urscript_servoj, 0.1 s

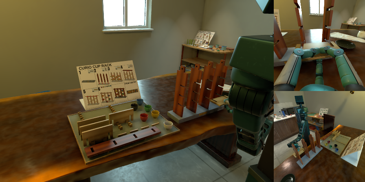R joints 62 29 65 107 -98 31, 527 -335 109, 100 4 -4, 1 -88 -48, 2, tips 0 -6 147, 6 4 148, -13 8 151. Torso joints 528. Base. Camera -318 462 605, 89 -24 -39, -25 -97 2
servoj([1.0797, 0.5067, 1.1376, 1.8615, -1.7158, 0.5391])
rq_move(251)
set_thumb([0.000, -0.006, 0.147])
set_index([0.006, 0.004, 0.148])
set_middle([-0.013, 0.008, 0.151])
set_torso([0.528])
set_base([0.000, 0.000, 0.0000])

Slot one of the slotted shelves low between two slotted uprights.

servoj([1.0668, 0.5055, 1.1394, 1.8592, -1.6950, 0.5335])
rq_move(215)
set_thumb([0.000, 0.012, 0.134])
set_index([-0.020, -0.012, 0.124])
set_middle([0.021, -0.013, 0.121])
